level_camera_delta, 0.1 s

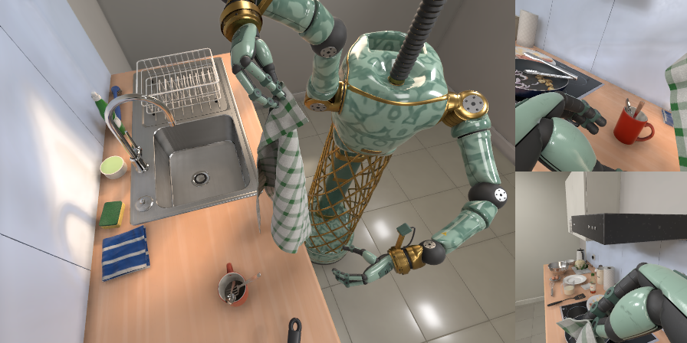R 19 257 306, 59 64 -49, -47 -21 -85, 0, tips 7 31 105, 17 35 103, 3 43 106. L 186 685 180, -78 42 47, 51 -1 86, 56, tips 13 -5 105, 18 -74 106, 4 -74 105. Camera 1771, -4 83 56, 100 4 0

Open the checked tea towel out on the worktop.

R500500500t510537481i497482489m501487492 L500500500500500500501t500500500i500500500m500500500
